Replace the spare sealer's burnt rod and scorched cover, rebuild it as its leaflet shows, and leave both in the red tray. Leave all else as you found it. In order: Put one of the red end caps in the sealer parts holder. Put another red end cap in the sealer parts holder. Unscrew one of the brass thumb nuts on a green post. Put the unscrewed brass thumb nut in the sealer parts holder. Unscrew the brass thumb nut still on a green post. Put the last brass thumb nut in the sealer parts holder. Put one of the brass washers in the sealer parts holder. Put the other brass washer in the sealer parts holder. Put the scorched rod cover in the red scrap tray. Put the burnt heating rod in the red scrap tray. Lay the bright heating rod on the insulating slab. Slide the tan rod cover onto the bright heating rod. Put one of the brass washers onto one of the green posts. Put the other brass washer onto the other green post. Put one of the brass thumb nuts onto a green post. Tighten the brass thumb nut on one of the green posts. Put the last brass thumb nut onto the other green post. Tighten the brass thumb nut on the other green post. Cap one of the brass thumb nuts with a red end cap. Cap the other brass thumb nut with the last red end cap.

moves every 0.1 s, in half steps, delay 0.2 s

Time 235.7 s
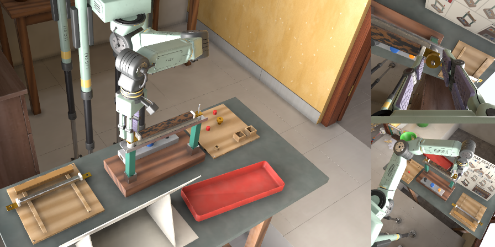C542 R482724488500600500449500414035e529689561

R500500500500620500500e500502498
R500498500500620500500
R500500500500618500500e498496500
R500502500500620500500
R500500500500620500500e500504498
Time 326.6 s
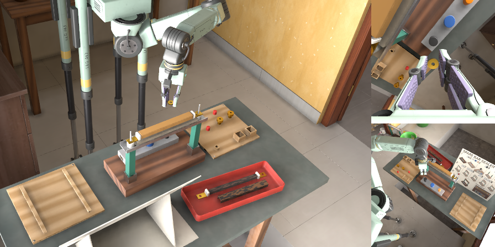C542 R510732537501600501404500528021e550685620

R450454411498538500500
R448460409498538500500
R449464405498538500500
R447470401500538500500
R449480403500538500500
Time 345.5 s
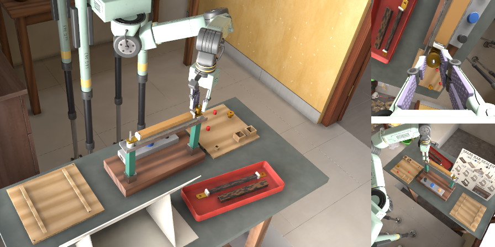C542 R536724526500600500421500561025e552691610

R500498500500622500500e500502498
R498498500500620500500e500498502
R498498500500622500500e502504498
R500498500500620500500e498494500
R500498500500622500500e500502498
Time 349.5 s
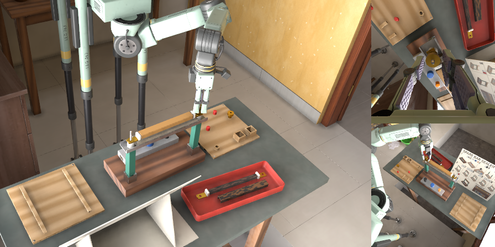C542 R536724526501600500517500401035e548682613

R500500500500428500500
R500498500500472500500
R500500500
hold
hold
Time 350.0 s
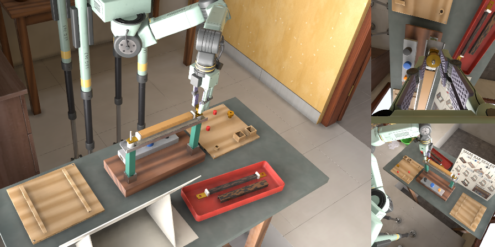C542 R536724526501600500573500432027e547679614

R500500500500508500494
R500500500500548500500e514526495
R500500500500594500500
R500500498500614500500
R500500498500618500500
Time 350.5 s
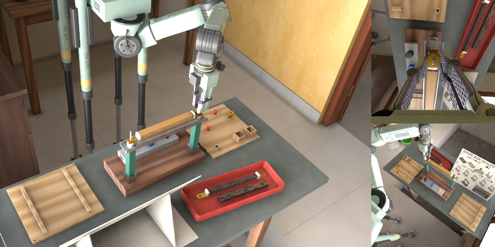C542 R536724526501600500555500416026e548682613

R500500500500620500500
R500500500500620500500e506516494
R500500500502618500500e502508496
R500500500502620500500e498496500
R500500500502620500500e500502498
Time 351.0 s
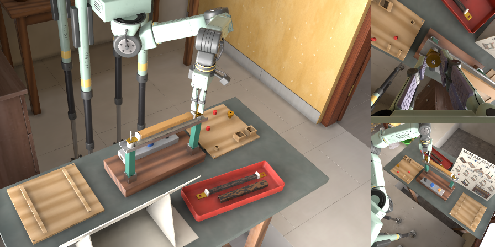C542 R536724526501600500452500412026e552691610

R500500500500618500500e500498502
R500500500502620500500e502504498
R500500500502620500500e498496500
R500500500502620500500e500502498
R500500500500620500500e500500502
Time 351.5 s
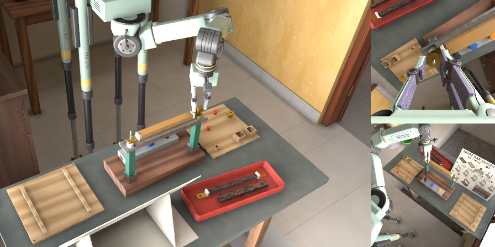C542 R536724526501600500400501491026e552691610

R498500500500618500500e502504498
R498500500500620500500e498496502
R500500500502622500500e500502498
R500500500502620500500e498496500
R500500500502618500500e502504498
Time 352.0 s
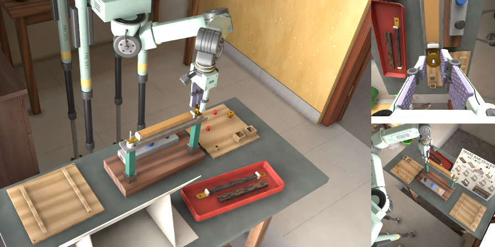C542 R536724526501600500456501590026e552691610

R500500500502622500500e498494500
R500500500502622500500e500502498
R500500500502618500500e500500500
R500500500502620500500e502504498
R500500500502612500500e498492502
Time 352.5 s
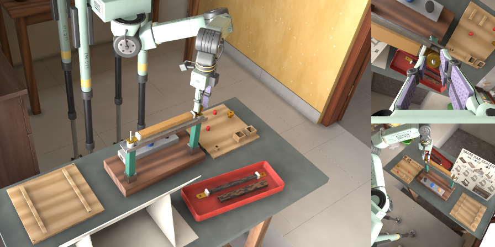C542 R536724526501600500559500581026e552691610

R500500500502570500500
R500500500500528500500
R500500500500506500500
hold
hold
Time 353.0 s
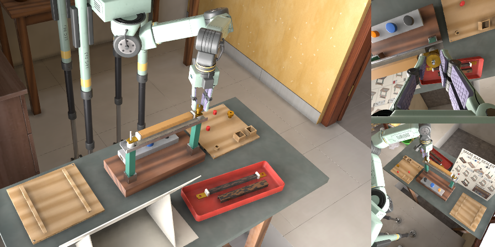C542 R536724526500600500596500529026e552691610

R500500500500500500510
R500500500500500500508
hold
hold
R500500500500492500500
R500500500500452500500e492476510
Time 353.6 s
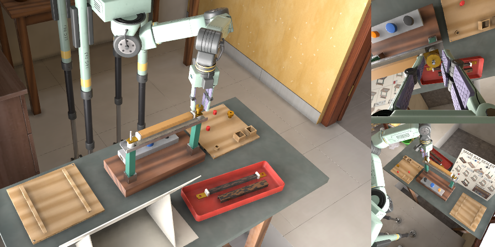C542 R536724526500600500596500529034e552691610

R500500500500406500500
R500498500500384500500
R500500500498382500500
R500500500498382500500e492484508
R500498502500380500500e500502500
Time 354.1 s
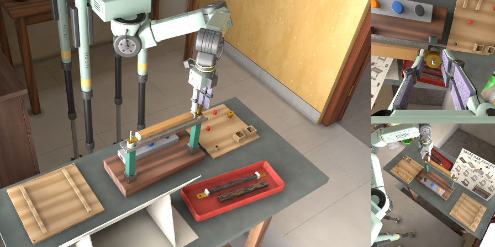C542 R536724526500600500573499568034e549685612

R500500500500382500500e500502500
R500500500500380500500e502504500
R500500500498380500500e500498502
R500500500498382500500e502502500
R500500500500380500500e502504500
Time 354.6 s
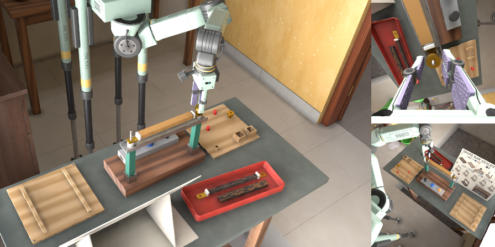C542 R536724526500600500464500593034e548683613

R500500500500380500500e500500498
R500500500500382500500e498496502
R500500500500380500500e496494502
R500500500500380500500e500502500
R500500500500380498500e498496502
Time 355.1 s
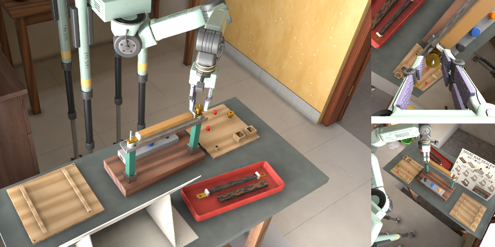C542 R536724526500600500401500512034e548682613

R500500500500382498500e502502500
R500500500498382500500e500500502
R500500500498380500500e500500502
R500500500500382500500e502502500
R500500500500382500500e500498500
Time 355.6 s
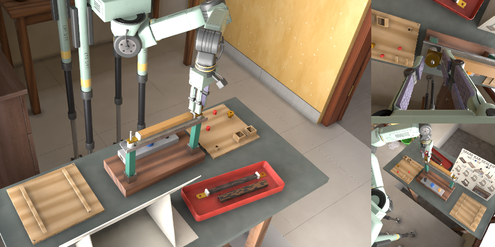C542 R536724526501600500436501423034e548682613

R500500500500382500500e502504500
R500500500500380500500e496494502
R500500500498388500486e494488504
R500500500500430500500
R500500500500474500500
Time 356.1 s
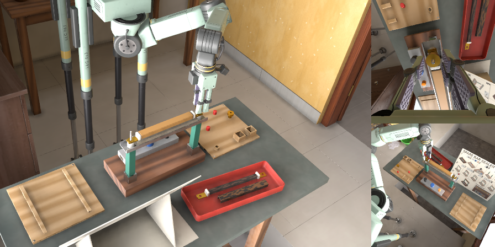C542 R536724526500600500549500413034e548682613

hold
hold
hold
R500500500500508500500
R500500500500548500500e512524493
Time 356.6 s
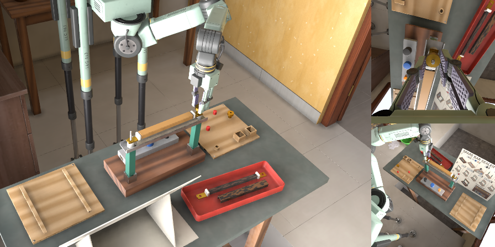C542 R536724526500600500573500432026e547680614

R500500500500592500500
R500500500500614500500
R500500500500618500500
R500500500500620500500
R500500500502620500500e506518494
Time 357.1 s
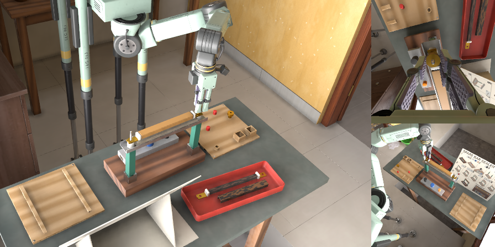C542 R536724526501600500526500404026e550687612

R500500500502620500500e502508496
R500500500502620500500e498496502
R500500500502620500500e500502498
R500500500500618500500e498494500
R500500500500622500500
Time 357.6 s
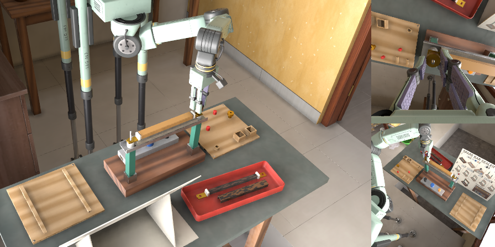C542 R536724526501600500426500433026e552691610

R500500500500622500500e500498500
R500500498502620500500e498494502
R500500500502618500500e496490500
R498500500500618500500e498496500
R498500500500620500500e500500500
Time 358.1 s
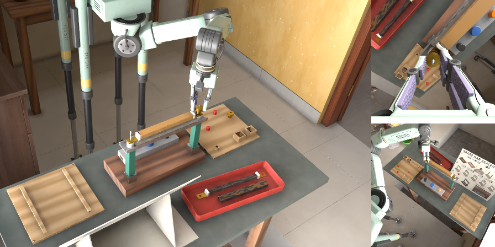C542 R536724526500600500406500535026e552691610

R500500500502620500500e500502498
R500500500502622500500e500502498
R500500500502620500500e500500500
R500500500502620500500e500500500
R500500500502620500500e500500500
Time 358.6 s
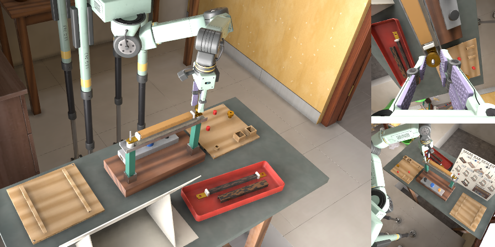C542 R536724526501600500487500599026e552691610

R500500500502620500500e500500500
R500500500502620500500e500498500
R500500500502610500500e498494500
R500500500500570500500
R500500500500526500500
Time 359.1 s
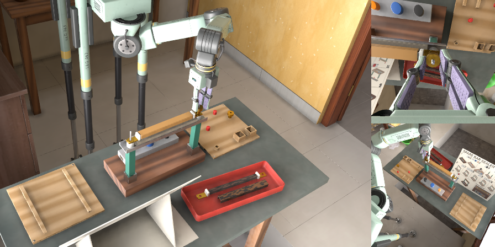C542 R536724526500600500582500557026e552691610

hold
hold
R500500500500500500510
R500500500500500500508
hold
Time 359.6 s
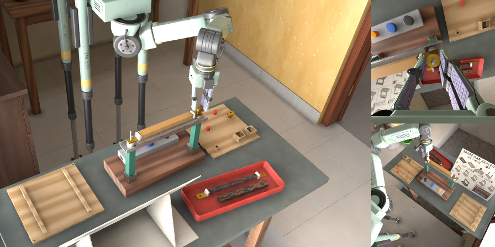C542 R536724526500600500596500529026e552691610

hold
R500500500500492498500
R500500500500452498500
R500500500500408500500
R500500502498384500500e483458517
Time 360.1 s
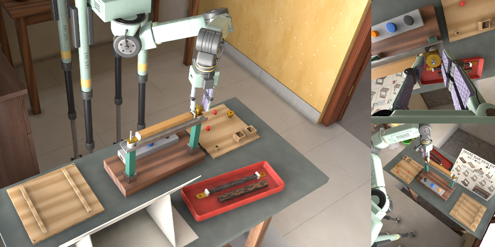C542 R536724526501600500595499531034e552691610

R500500500498380500500
R500498500498382500500e492480508
R500498500498382500500e498494502
R500500500500380502500e500502500
R500500500500382500500e502506498
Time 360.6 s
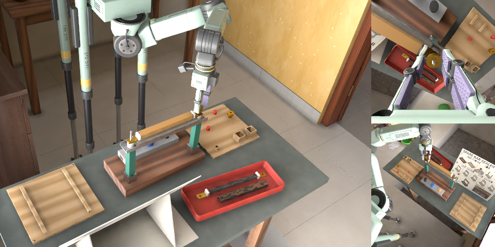C542 R536724526501600500528500596034e548682613

R500500500498382500500e500500500
R500500500498382500500e502502502
R500500500500382500500e498498502
R500500500500380500500e500502498
R500500500500380500500e500500500
